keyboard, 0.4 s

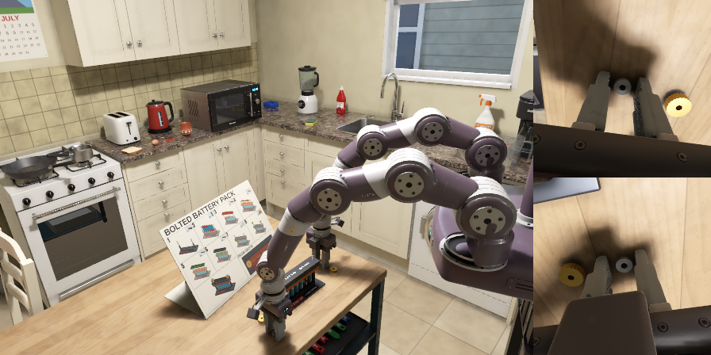R 150 819 1107, 1 100 0, -70 1 72, 29. L -20 819 801, 0 100 0, -70 0 72, 29. Base. Camera 831, -2 40 92, 100 5 0

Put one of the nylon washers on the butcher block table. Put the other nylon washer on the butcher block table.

R> r6 L> r6
